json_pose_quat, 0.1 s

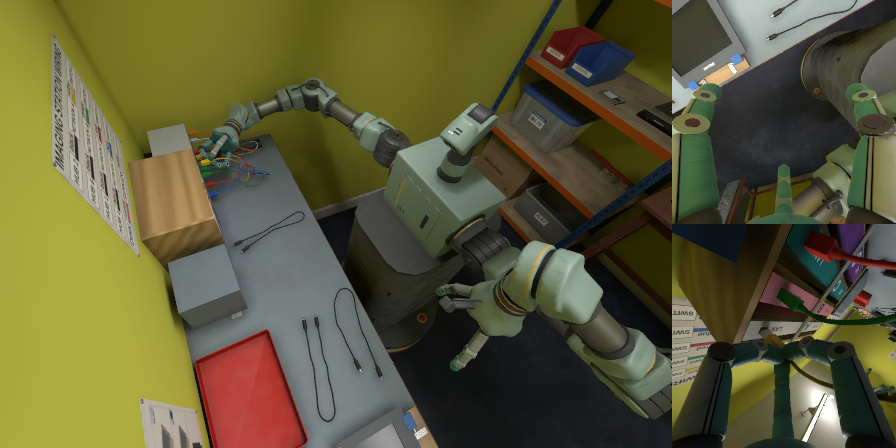R 568 -458 990, 69 73 0, -73 69 1, 1, tips 0 -8 130, 8 2 134, -8 2 134. L 270 334 1126, 0 0 -100, 0 -100 0, 142, tips 0 82 147, 71 -41 147, -71 -41 147. Base. Camera 630 328 1714, -34 -45 -82, -86 49 9
{"right": {"position": [0.568, -0.458, 0.990], "rotation": [0.649, -0.276, 0.650, 0.283], "gripper": 0.001, "thumb": [0.000, -0.008, 0.130], "index": [0.008, 0.002, 0.134], "middle": [-0.008, 0.002, 0.134]}, "left": {"position": [0.270, 0.334, 1.126], "rotation": [0.002, -1.000, 0.000, 0.000], "gripper": 0.142, "thumb": [0.000, 0.082, 0.147], "index": [0.071, -0.041, 0.147], "middle": [-0.071, -0.041, 0.147]}, "base": [0.000, 0.000, 0.000]}

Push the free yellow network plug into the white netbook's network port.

{"right": {"position": [0.569, -0.457, 0.989], "gripper": 0.000, "thumb": [0.000, -0.002, 0.126], "index": [-0.008, -0.005, 0.121], "middle": [0.007, -0.004, 0.122]}}
